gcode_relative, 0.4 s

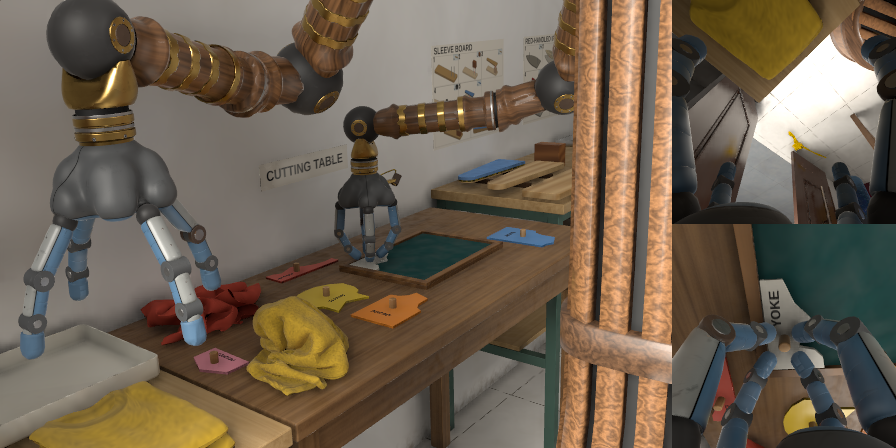R 619 -275 36, 0 0 -100, -69 73 0, 31, tips 0 -26 178, 26 0 179, 0 25 179, -25 0 179. L 302 516 242, 0 0 -100, 0 -100 0, 195, tips 0 110 179, 110 0 179, 0 -110 179, -110 0 179. Base. Camera -351 898 514, 65 -72 -26, -75 -66 -6

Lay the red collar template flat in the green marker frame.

T1 G91 G1 X0.0 Y-0.3 Z9.8 A0.0 B0.0 C0.0 S32.0
